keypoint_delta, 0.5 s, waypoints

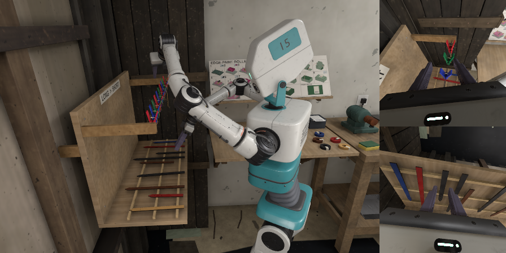R -103 644 1229, -50 87 0, 1 0 -100, 34. L -153 235 1243, -22 65 73, 96 0 29, 64. Base. Camera 1658, -2 39 92, 100 5 0

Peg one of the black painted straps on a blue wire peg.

R488531501501501499501501499 L500520512500523480502523473 B500500500
